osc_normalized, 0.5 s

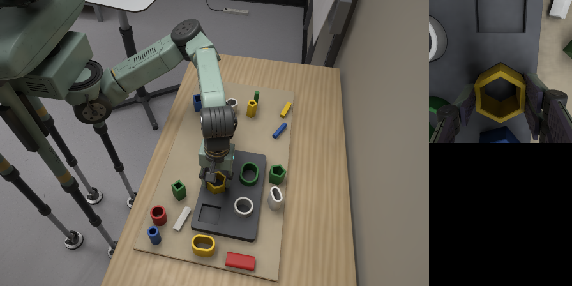R 652 -164 65, 0 0 -100, -100 4 0, 51. Base. Camera 724 -618 820, -10 61 -79, 98 17 0

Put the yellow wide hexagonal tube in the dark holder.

[0.000, 0.000, -0.053, 0.000, 0.000, 0.000, 0.31, 0.000, 0.000, 0.000]
